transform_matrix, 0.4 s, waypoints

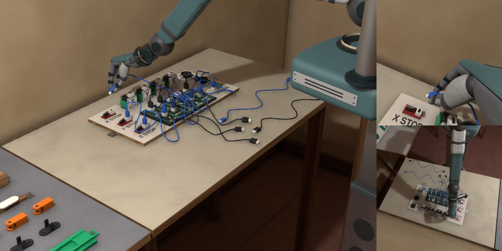R 740 318 108, 17 35 -92, 98 4 19, 1, tips 15 35 125, 16 57 127, 7 45 65. Base. Camera -654 1175 867, 67 -56 -49, -65 -76 -1
matrix: -0.108 0.980 0.166 0.740 0.936 0.044 0.349 0.318 0.334 0.193 -0.922 0.108; gripper: 0.001; thumb: 0.015 0.035 0.125; index: 0.016 0.057 0.127; middle: 0.007 0.045 0.065
base: 0.000 0.000 0.000

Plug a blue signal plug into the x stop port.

matrix: -0.167 0.970 0.176 0.740 0.944 0.106 0.312 0.320 0.284 0.219 -0.934 0.061; gripper: 0.000; thumb: 0.016 0.046 0.122; index: 0.018 0.046 0.124
base: 0.000 0.000 -0.001
